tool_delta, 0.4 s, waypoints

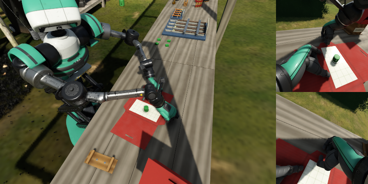R 133 705 471, -2 98 22, 88 12 -47, 11, tips 17 28 106, 18 66 107, 6 43 74, -9 40 66, -21 39 59. L 53 700 570, -32 74 -59, -87 0 48, 56, tips 15 1 126, 15 -96 127, 6 -43 71, -10 -40 63, -21 -39 57. Base. Camera 1537, -3 74 68, 100 3 0

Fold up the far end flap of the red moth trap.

R501501504500499500501t500500500i500499500m500500499r500500500l499500500 L484498507499500501485t500498499i500503499m500500502r500500502l500500502 B500500500
